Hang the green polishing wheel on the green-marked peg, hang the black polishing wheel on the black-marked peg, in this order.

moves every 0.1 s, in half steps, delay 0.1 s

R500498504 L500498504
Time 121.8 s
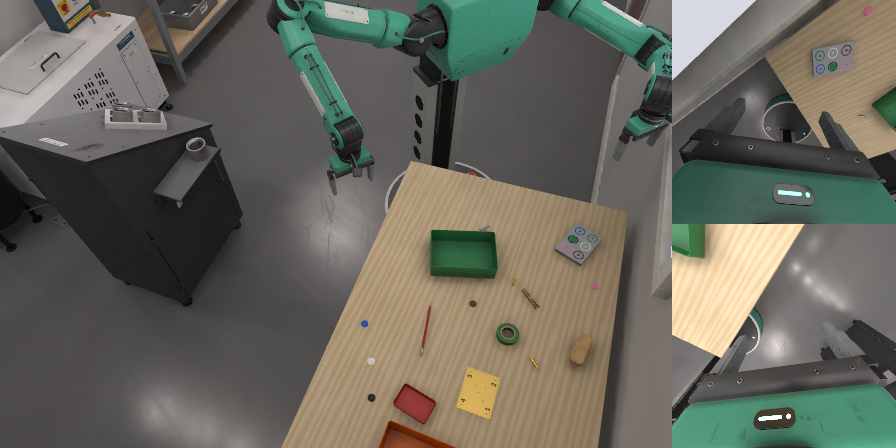C553 R482801506500600500409500458110e446695577 L686788514499600500409500458110e721764594

B498498500
B492492500
B485483500
R494498504 B478475500
B471468501
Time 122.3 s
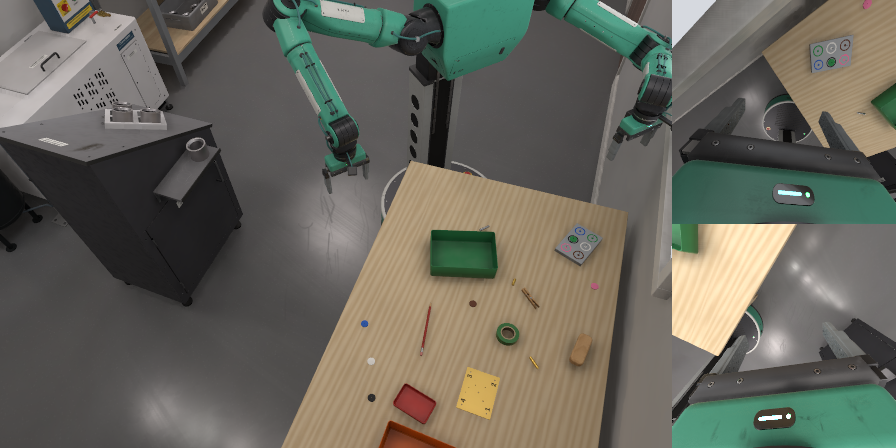C553 R474800509499600500409500458110e437695580 L678788517499600501409499458110e713764597

B465463501
B461458500
B458455500
B456453501
L500498502 B457453501
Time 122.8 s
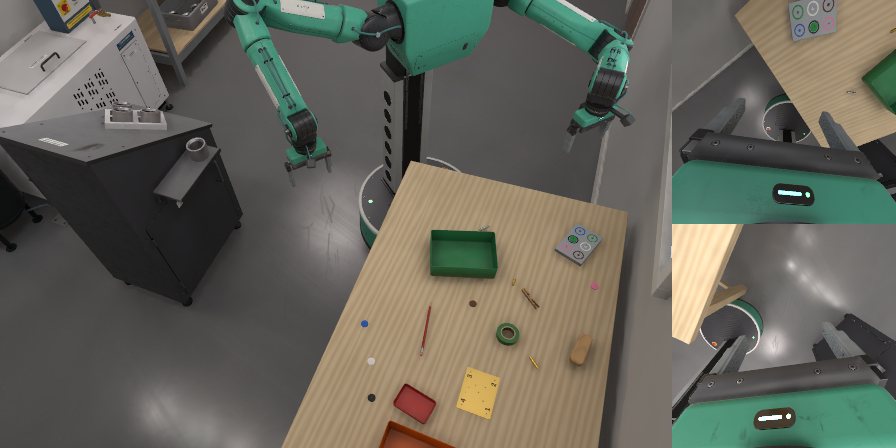C553 R446801518500600500409500458110e413695587 L651788526499600501409500458110e689764605

B457453500
B460456500
B463459500
B468465500
B474472500
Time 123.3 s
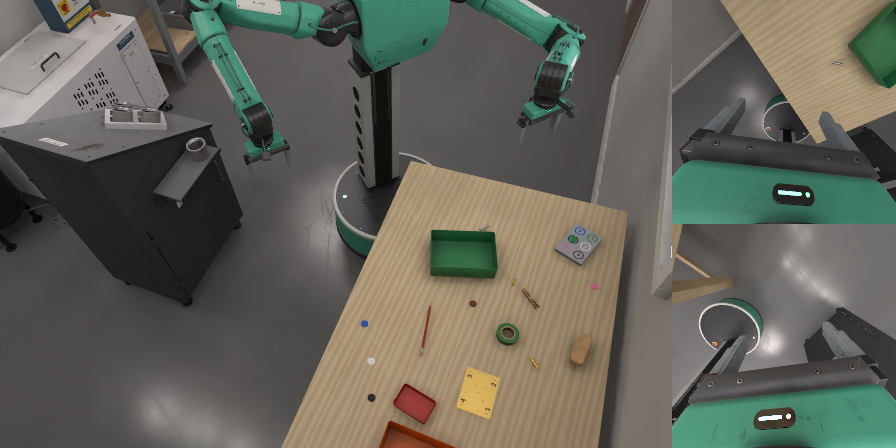C553 R415801527500600500409500458110e382695597 L619788536500600500409500458110e657764615

B481480501
B488487500
hold
B502495500
B507487500
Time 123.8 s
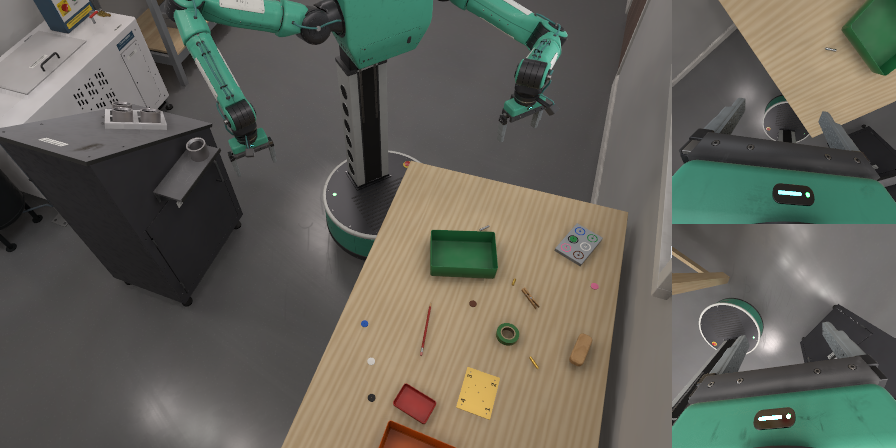C553 R405801531500600500409500458110e369695601 L610788540500600500409500458110e645764620

B512478500
B516471500
B519463500
B522456500
B526451500
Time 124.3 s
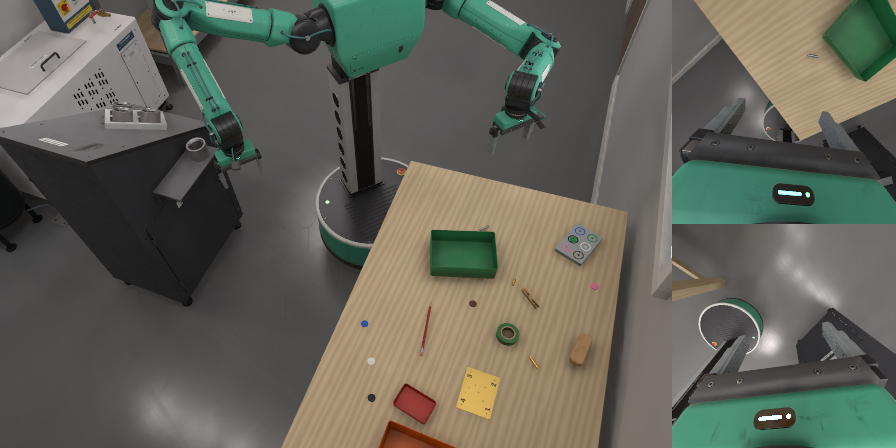C553 R394801517500600500409500458110e360695589 L599788526499600500409500458110e635764607

B528448500
B530444500
B531440500
B531441500
B531440499
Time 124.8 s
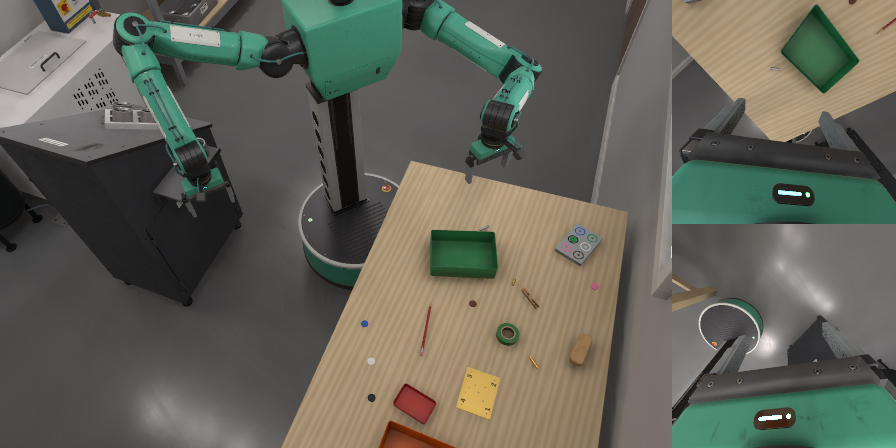C553 R373801489500600500409500458110e339695563 L578788498499600501409500458110e615764581

B529443499
B528445500
B527450500
B523456500
B520461500
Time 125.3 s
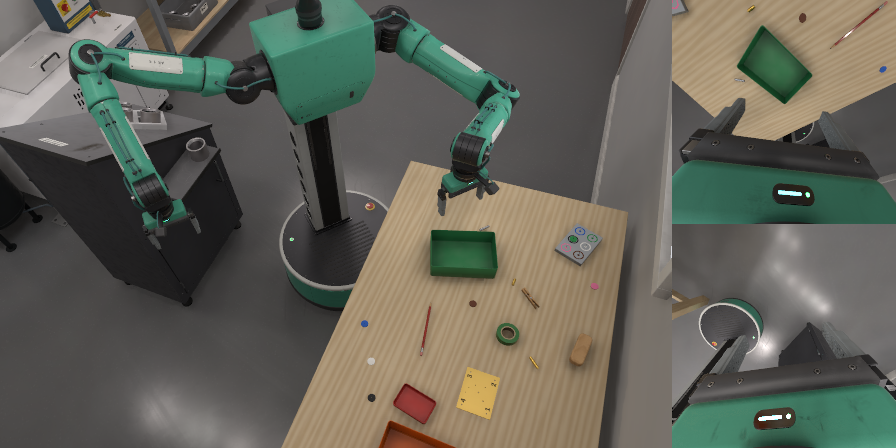C553 R352801462500600501409500458110e318695535 L556788471500600501409500458110e594764553

B516468500
B512477500
B508485500
B504494500
B505498500
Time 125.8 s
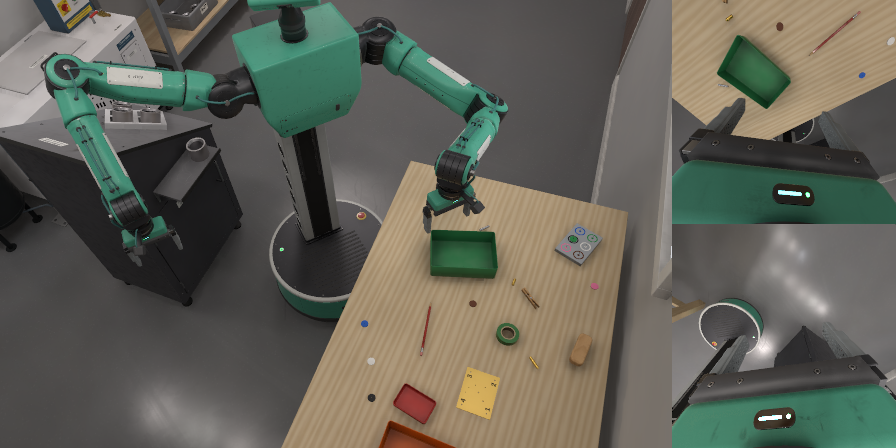C553 R343801450500600501409500458110e307695522 L547788459500600501409500458110e583764540

B511496501
B520493502
B528489503
B536486503
B543484504
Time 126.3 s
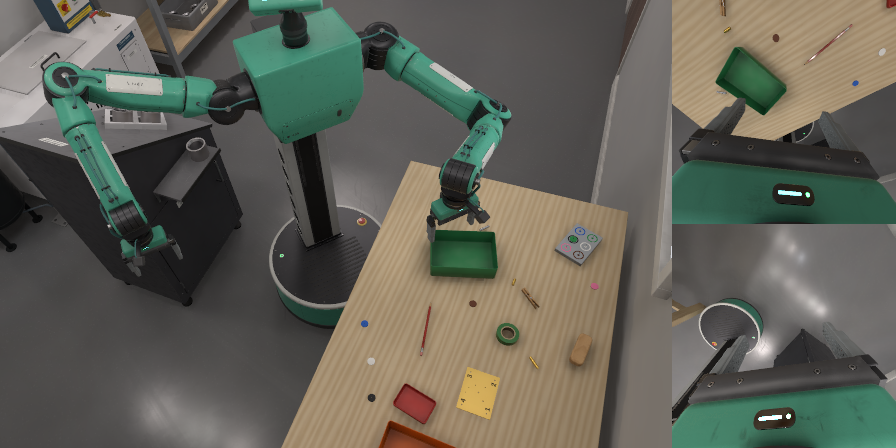C553 R345801439500600500410500457110e308696511 L549788449499600500410500457110e583764531

B547483504
B552481504
L502498506 B555479505
B556479505
B557478505
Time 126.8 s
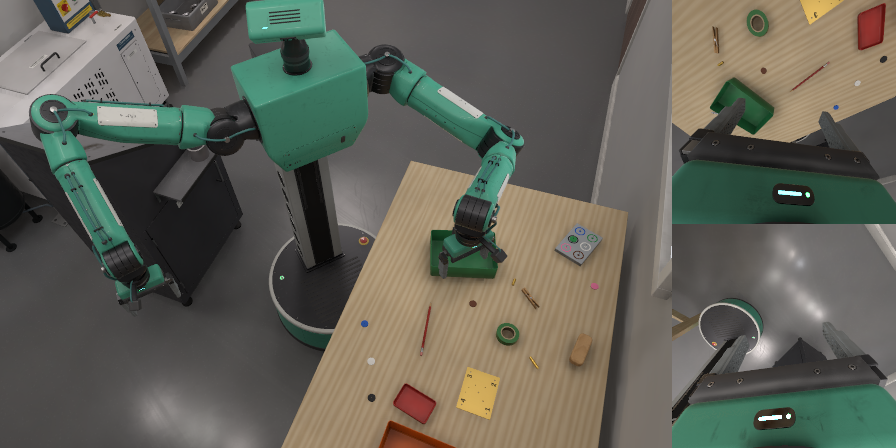C553 R350801407500600500410500456110e311695481 L554788421499600500410500456110e586764505

B556479505
B553480505
B550481504
B544483504
B538486504
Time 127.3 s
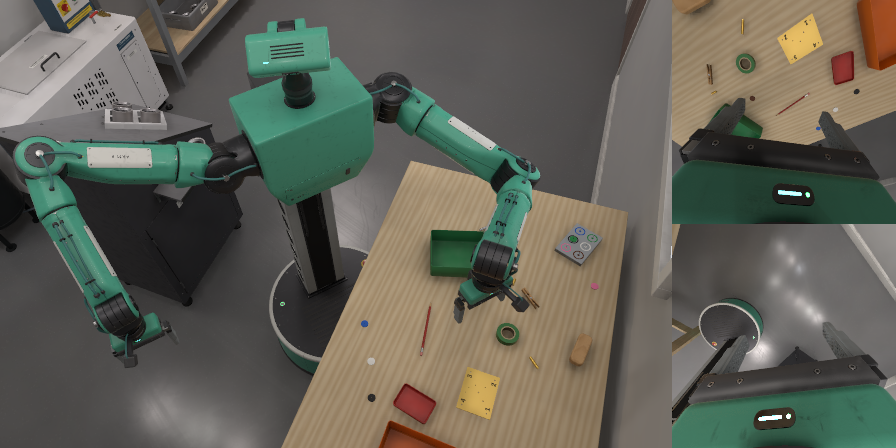C553 R355801374500600501411500454110e315695446 L559788391499600501411500454110e590764475

B532488503
B524491502
B515494501
hold
hold
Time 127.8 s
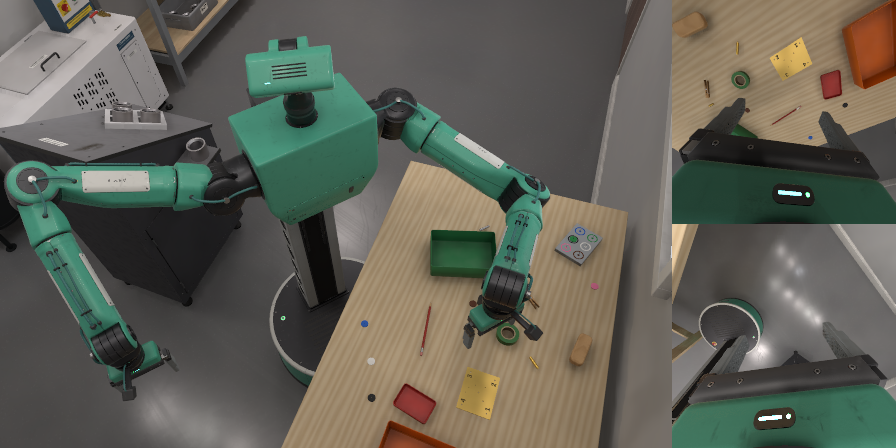C553 R358801359500600501412500453110e318695429 L562788378499600501411500454110e593764460

hold
hold
hold
L511506509500496500460e511490511
L522510529500492500460e528480532
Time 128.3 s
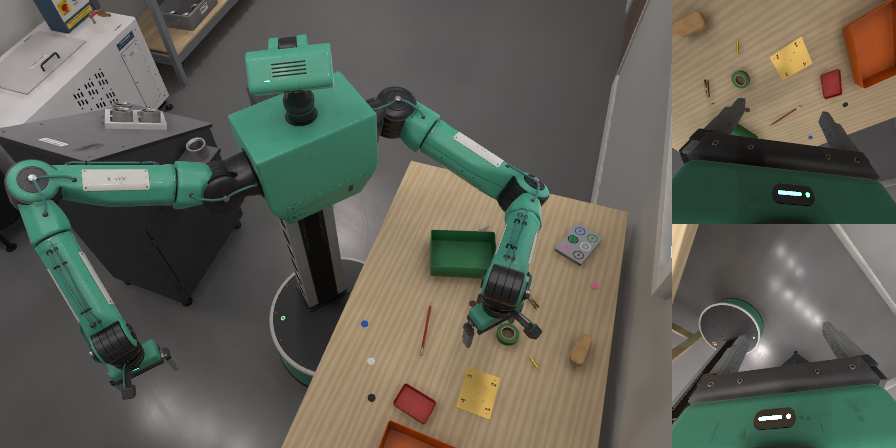C553 R358801359500600500412500453110e318695428 L561788379499600501412500453110e592764460

R501494508 L539516549500492500460e544468555
L552526565500490500460e551464573
L561532574500490500468e548480585
L563536578500490502500e538502588
L563536578500492502500e530510588
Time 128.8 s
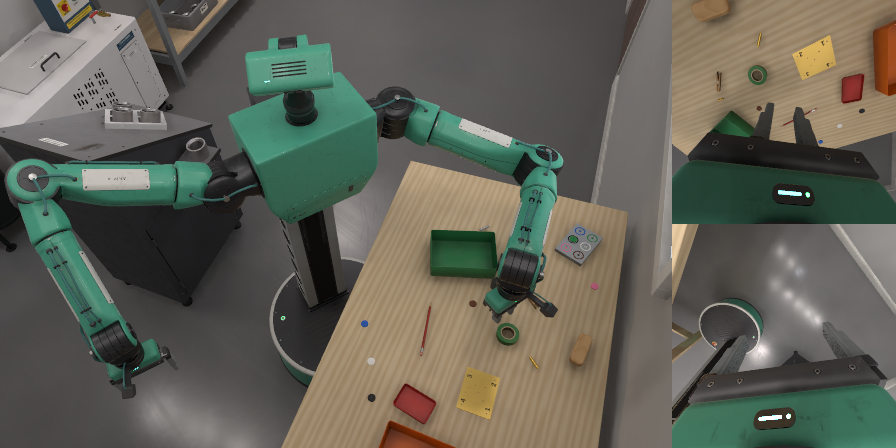C553 R358800360500600500412500453110e318695429 L574795394500600500416500445030e604758477

L565538580500492500500e526508592
L565536580500490500500
L565534578500490500500
L565534578500492500500
L565536578500492500500
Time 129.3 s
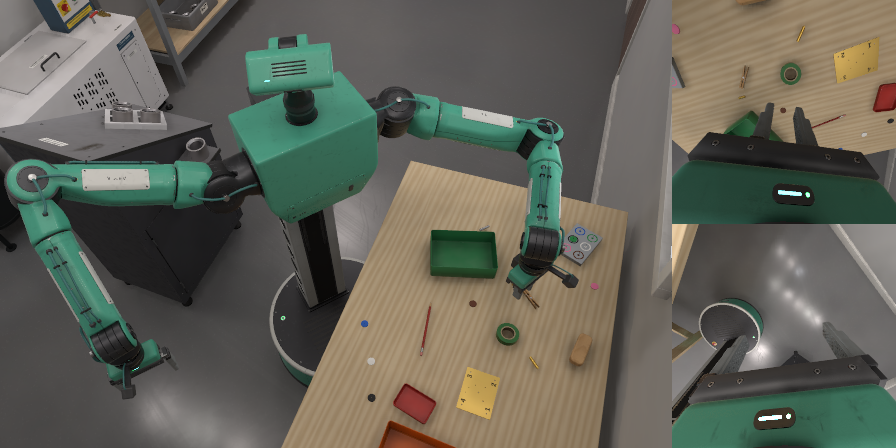C553 R358800360500600500412500453110e318695428 L592806415500600500421500438030e611759503

L563536578500490500500
L565536580500490500500
L565536580500492500500
L563536578500492500500
L563536578500490500500
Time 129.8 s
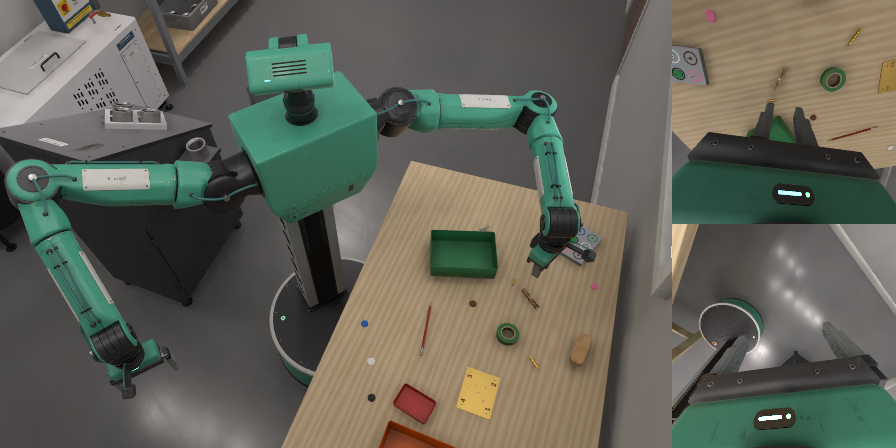C553 R358800360500600500412500453110e318695428 L610816437499600500427500432030e612756527

L563536576500490500500
L563536578500490500500
L565536578500492500500
L563534578500492500500
L563536580502490498500
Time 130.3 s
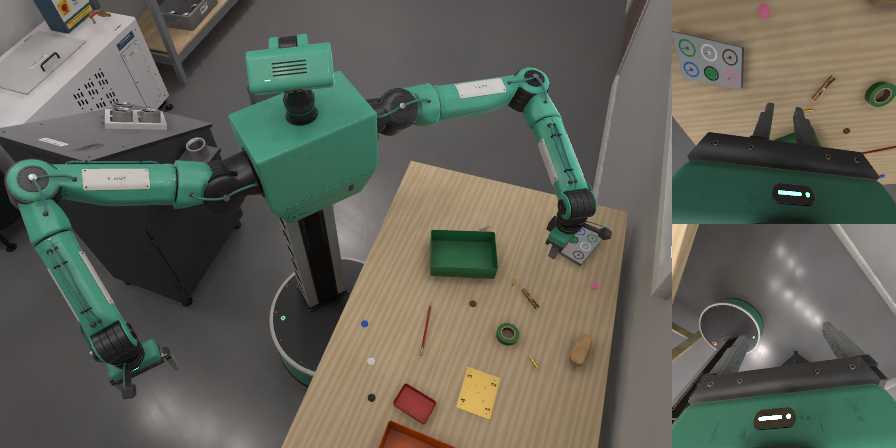C553 R358800360500600500412500453110e318695428 L628826458499600500433499426030e609750544

L563536578502490498500
L563536578500490500500
L561536576500492500500
L559538574500492500500
L548538561500490500500
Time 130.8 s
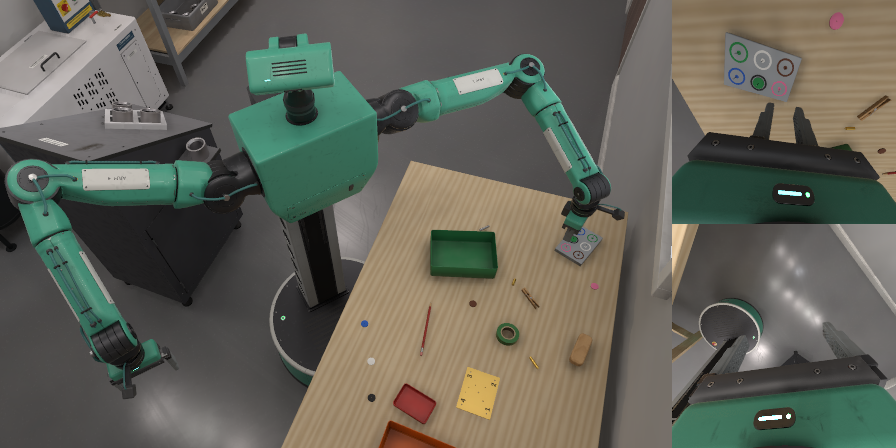C553 R358800360500600500412500453110e318695428 L646837479499600501440500420030e607745553

L537538546500490498500
L520532527500492498500
L509524513500492498500
hold
L498500502500498500500
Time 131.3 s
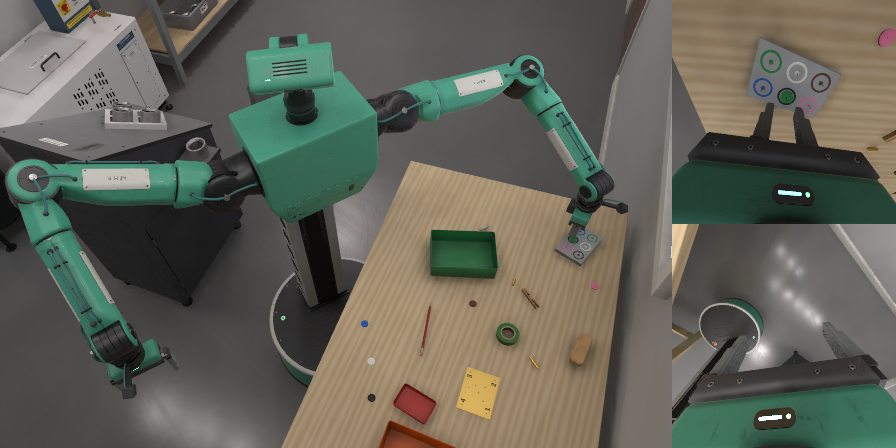C553 R358800360500600500412500453110e318695428 L653846488500600500447500415030e606746554

hold
hold
hold
hold
hold
L498496502
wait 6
L502504498
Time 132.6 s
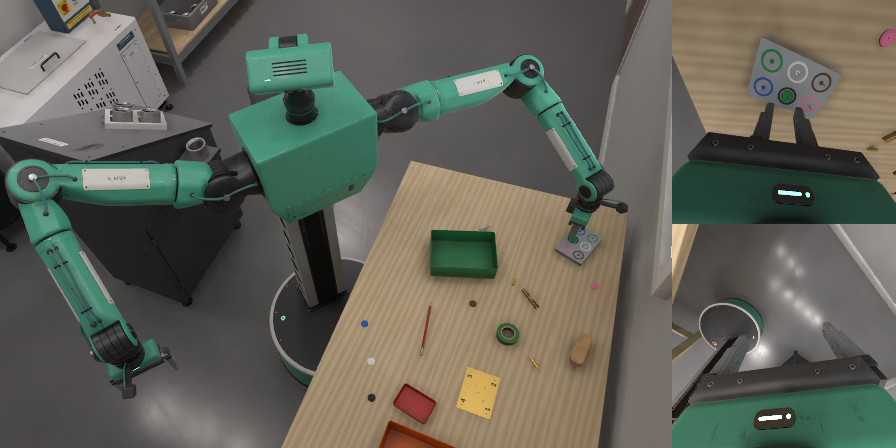C553 R358800360500600500412500453110e318695428 L653845488500600500447500415030e606746554

L504512494
L505522492
L503528492
L502528496
L500522500
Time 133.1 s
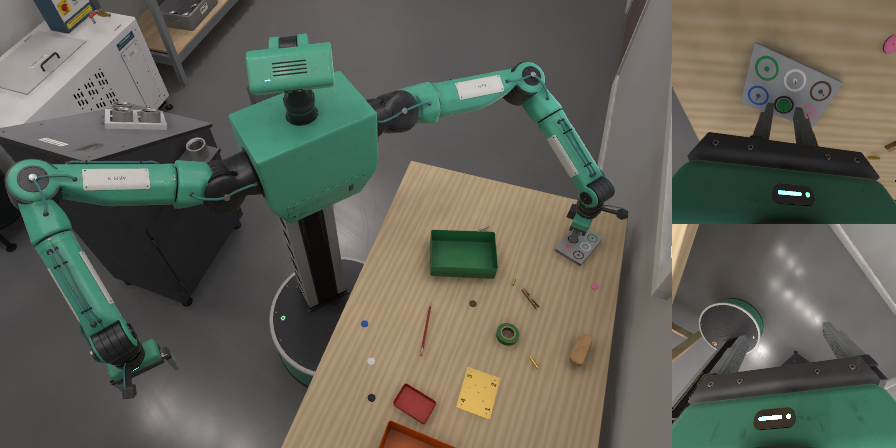C553 R358800360500600500412500453110e318695428 L655851486500600500447500415030e607750551

L498516502
L498508502
L498502502
hold
hold
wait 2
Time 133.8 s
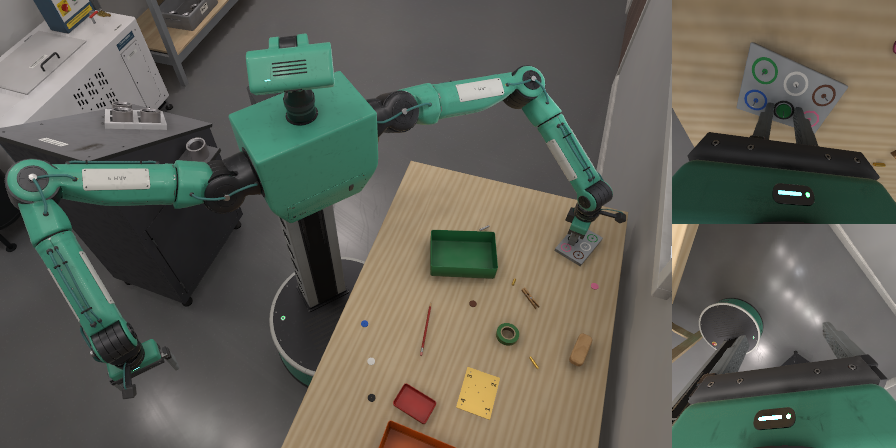C553 R358800360500600500412500453110e318695428 L655854486500600500447500415030e607752550

hold
L500498502500500500497
hold
L498498500500500500497
hold
L498498500500500500497
hold
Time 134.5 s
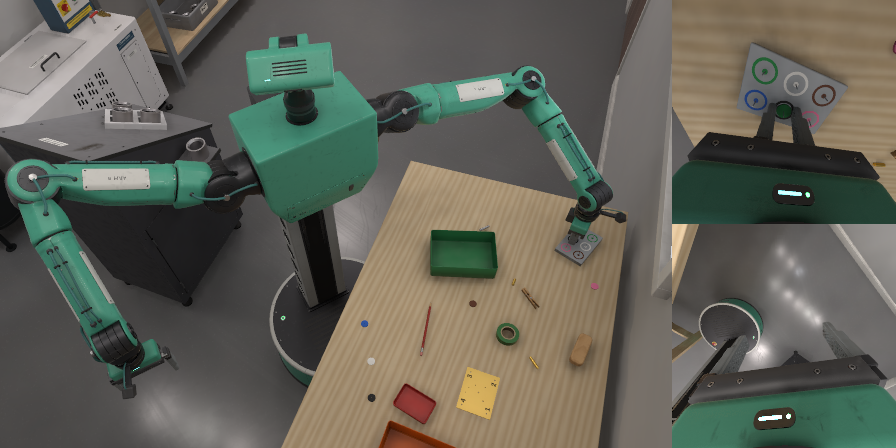C553 R358800360500600500412500453110e318695428 L655854486500600501447500415024e607752550

hold
hold
L498498502498500500497
L498498502498500500496
L500498502500500500508
hold
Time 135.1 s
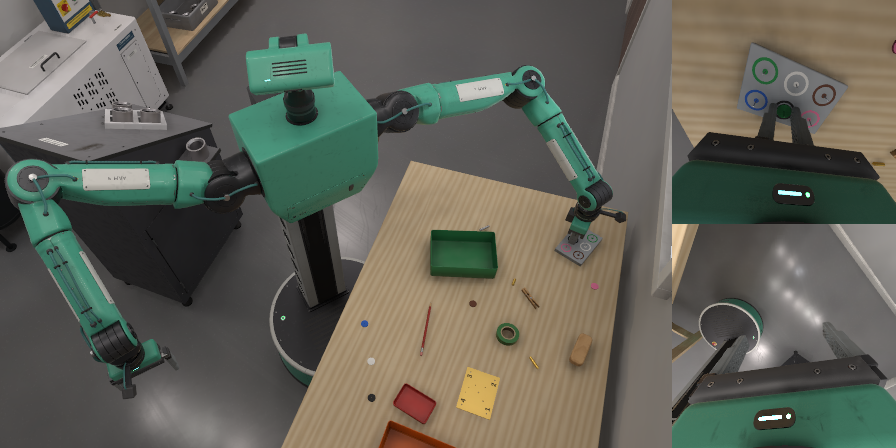C553 R358800360500600500412500453110e318695428 L655854486500600500447500415021e607752550

hold
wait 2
L498490500500500498506
L498480500
L500470502500500500500
L504464504
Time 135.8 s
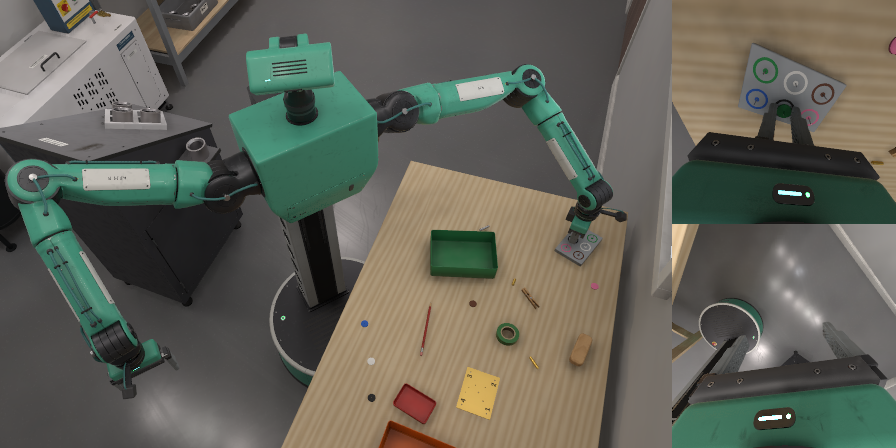C553 R358800360500600500412500453110e318695428 L655852486500600500447500415021e607751550

L526468502
L550478501
L560494502
L556508502e510522463
L538514501
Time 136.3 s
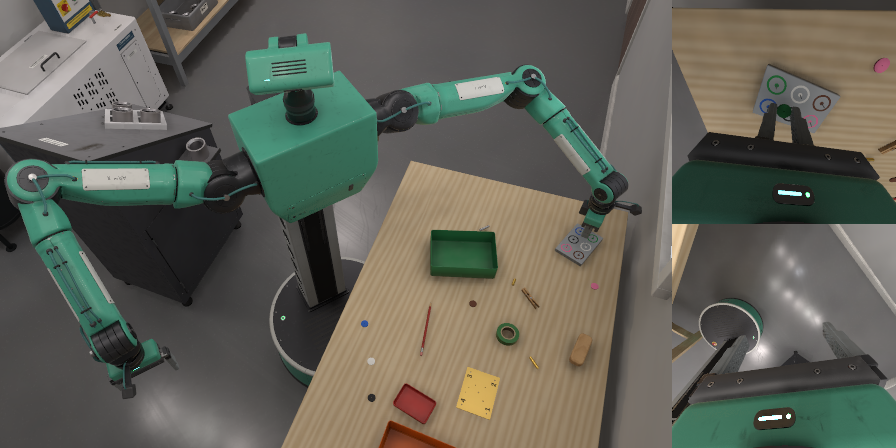C553 R358800360500600500412500453110e318695428 L664846486499600500447500415021e608752548

L518514501
hold
hold
hold
hold
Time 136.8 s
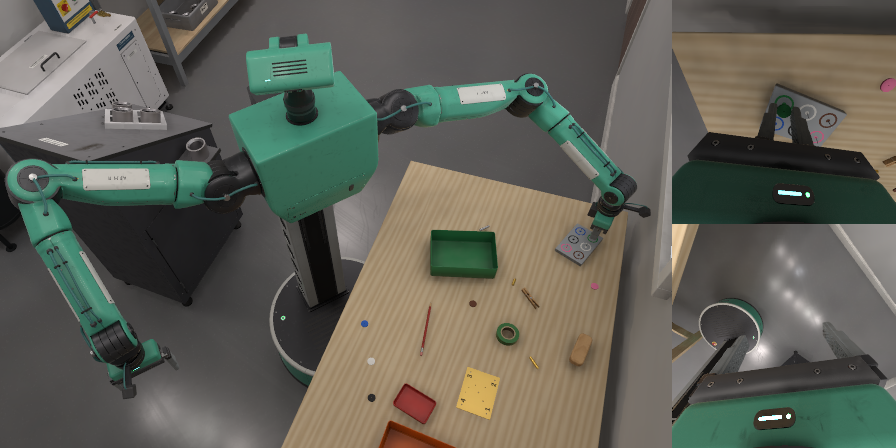C553 R358800360500600500412500453110e318695428 L670849486500600500447500415021e609755544

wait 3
L500500500
L500502500
L500502500
L498502502
L498502502
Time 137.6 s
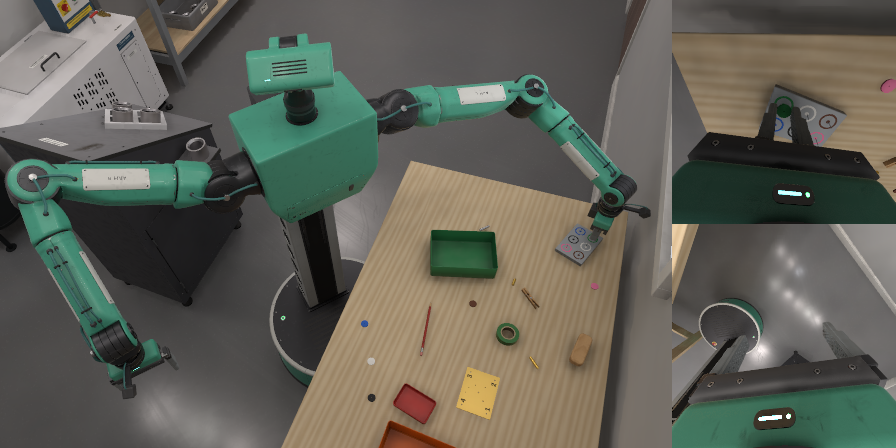C553 R358800360500600500412500453110e318695428 L670850486500600500447500415021e609755543

L498504502
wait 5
L498502504
hold
hold
hold
hold
L498504502
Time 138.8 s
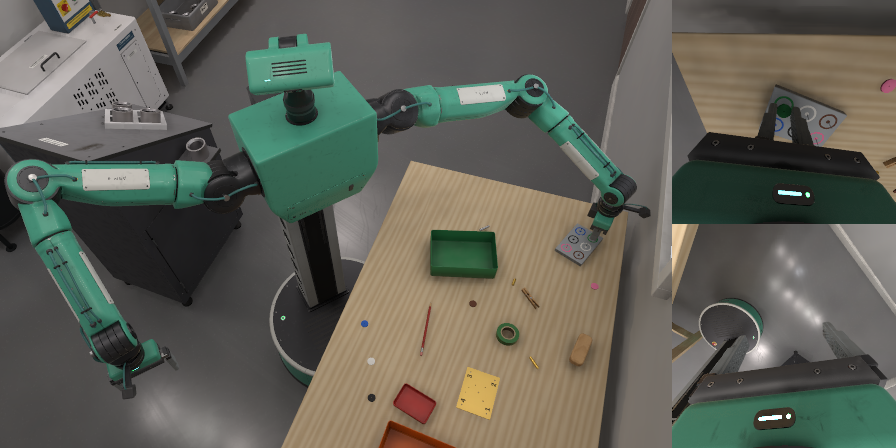C553 R358800360500600500412500453110e318695428 L670850486500600500447500415021e609755543

hold
hold
hold
L498502502
L498506502
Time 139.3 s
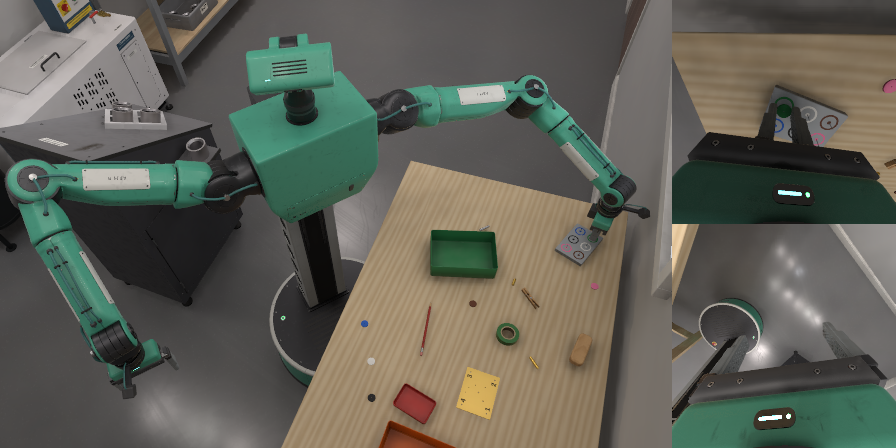C553 R358800360500600500412500453110e318695428 L670851486500600500447500415021e609756543

L498512500
L498514500
L500510500
L500506502
hold
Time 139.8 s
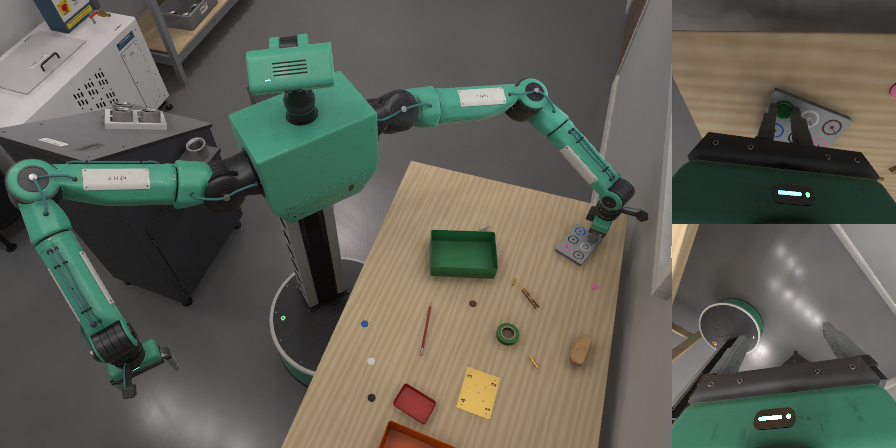C553 R358800360500600500412500453110e318695428 L670854486500600500447500415021e609757542

hold
L498498500500500500510
L498498500500500500508
hold
hold
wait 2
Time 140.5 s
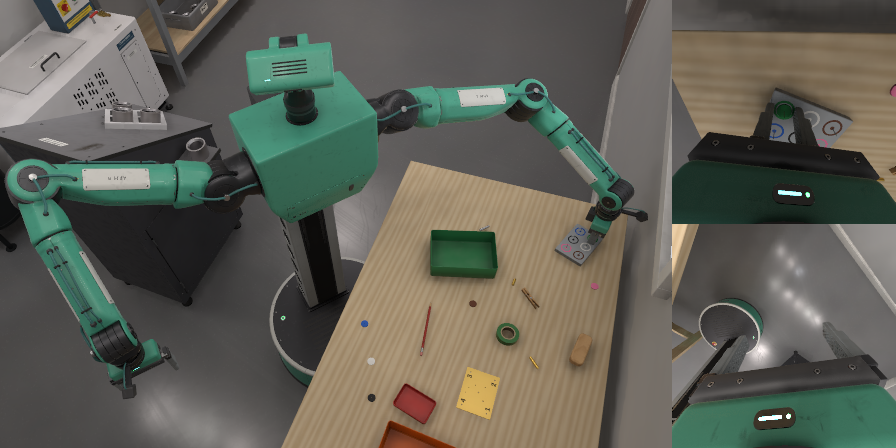C553 R358800360500600500412500453110e318695428 L670854486500600500447500415029e609757542

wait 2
L500486502
L498472502
L490452497500504500500
L477438488500506500500
L452442469500506500500
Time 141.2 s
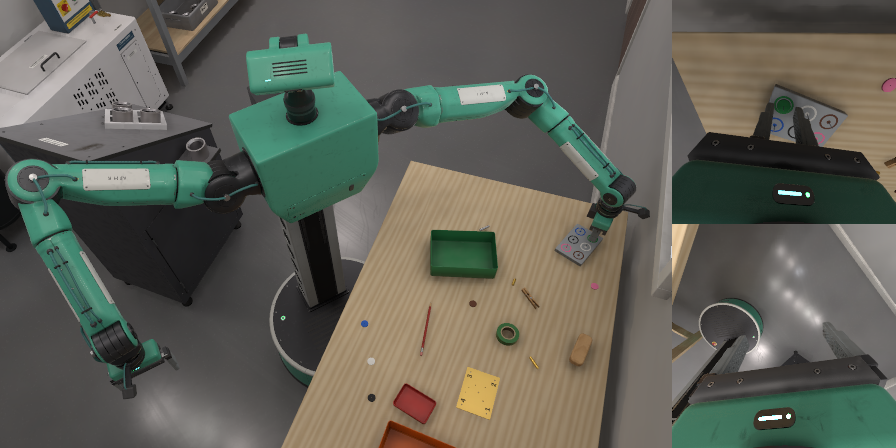C553 R358800360500600500412500453110e318695428 L669849485500600500446500416029e609754544

L427458451500506500500
L412476440500508500500
L408492438500508500500
L408498440500506502500
L408500438500506502500
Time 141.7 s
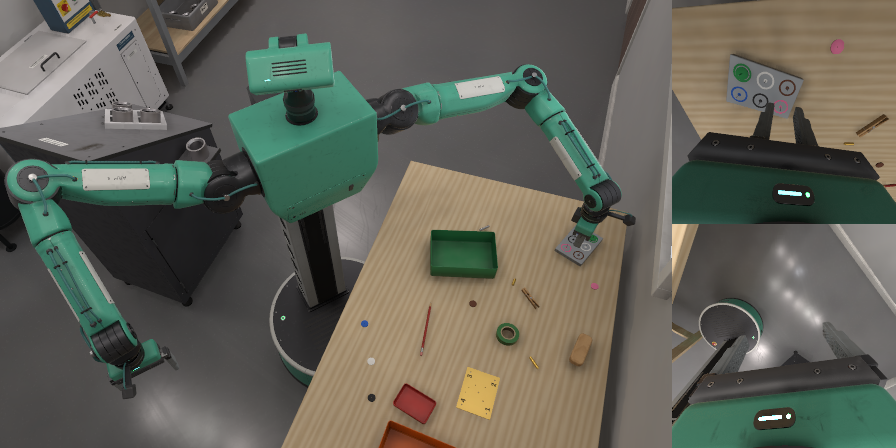C553 R358800360500600500412500453110e318695428 L650839472501600500441501419029e608750548

L408498438498508500500
L408498440498508500500
L406498438500506500500e507520461
L408498438500506500500
L408498438498508502500
